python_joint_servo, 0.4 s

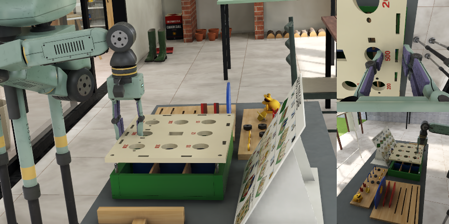R joints 111 111 -73 114 -64 97 96, 493 -311 150, -1 -1 -100, -100 -1 1, 40. Torso joints 564. Base. Camera 876 -1640 611, -20 94 -29, 98 18 -7
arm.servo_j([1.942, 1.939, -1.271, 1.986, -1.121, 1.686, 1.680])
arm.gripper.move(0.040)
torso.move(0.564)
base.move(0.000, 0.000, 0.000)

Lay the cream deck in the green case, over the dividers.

arm.servo_j([1.881, 1.906, -1.225, 2.132, -1.107, 1.652, 1.893])
arm.gripper.move(0.031)
